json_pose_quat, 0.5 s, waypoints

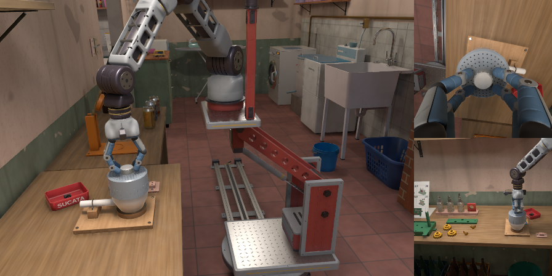R 568 515 167, 0 0 -100, 98 22 0, 35, tips 18 -25 147, 18 25 146, -18 25 147, -18 -25 146. Camera 391 1418 577, -6 -93 -35, -100 8 -3
{"arm": {"position": [0.568, 0.515, 0.167], "rotation": [0.000, 0.626, 0.780, 0.000], "gripper": 0.035, "thumb": [0.018, -0.025, 0.147], "index": [0.018, 0.025, 0.146], "middle": [-0.018, 0.025, 0.147], "ring": [-0.018, -0.025, 0.146]}}

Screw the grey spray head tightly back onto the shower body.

{"arm": {"position": [0.568, 0.514, 0.163], "rotation": [0.000, 0.628, 0.778, 0.000], "gripper": 0.020, "thumb": [0.018, -0.018, 0.147], "index": [0.018, 0.016, 0.147], "middle": [-0.018, 0.018, 0.146], "ring": [-0.018, -0.018, 0.147]}}
